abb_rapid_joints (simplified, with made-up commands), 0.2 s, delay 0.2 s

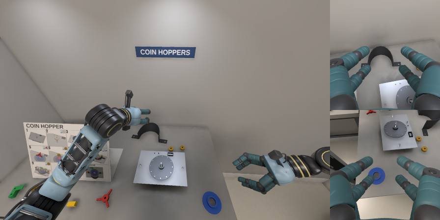R joints -46 41 52 130 112 -90 20, 286 -302 227, 20 76 -62, 97 -26 0, 38, tips 19 -27 131, 19 27 131, -19 27 131, -19 -27 131. L joints 39 21 -36 125 20 -91 121, 536 58 328, 77 -27 -57, -34 -94 0, 50, tips 19 33 131, 19 -33 131, -19 -33 131, -19 34 131. Torso joints 812. Base. Camera 138 -11 663, 77 -8 -63, -11 -99 0
T_ROB_R: MoveAbsJ [-46.3,41.5,52.1,130.0,111.8,-89.5,20.4], v10, fine, tool0;
T_ROB_R: g_MoveTo 37.5;
T_ROB_R: Set_thumb [18.6,-26.9,130.7];
T_ROB_R: Set_index [18.6,26.9,131.1];
T_ROB_R: Set_middle [-18.6,26.9,130.8];
T_ROB_R: Set_ring [-18.6,-27.4,130.6];
T_ROB_L: MoveAbsJ [39.2,21.0,-35.6,125.4,20.0,-90.5,121.0], v10, fine, tool0;
T_ROB_L: g_MoveTo 49.7;
T_ROB_L: Set_thumb [18.6,33.2,131.0];
T_ROB_L: Set_index [18.6,-32.7,130.8];
T_ROB_L: Set_middle [-18.6,-33.5,130.9];
T_ROB_L: Set_ring [-18.6,33.6,131.0];
Set_torso [811.6];
Set_base [0.0,0.0,0.0];

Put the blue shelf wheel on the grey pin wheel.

T_ROB_R: Set_thumb [18.6,-26.4,131.0];
T_ROB_R: Set_index [18.6,27.3,131.1];
T_ROB_R: Set_middle [-18.6,27.6,130.6];
T_ROB_R: Set_ring [-18.6,-27.7,130.5];
T_ROB_L: MoveAbsJ [33.5,20.1,-42.3,129.3,15.0,-87.5,122.3], v200, fine, tool0;
T_ROB_L: g_MoveTo 54.3;
T_ROB_L: Set_thumb [18.6,35.1,131.0];
T_ROB_L: Set_index [18.6,-35.5,130.8];
T_ROB_L: Set_middle [-18.6,-35.4,130.9];
T_ROB_L: Set_ring [-18.6,34.5,131.0];
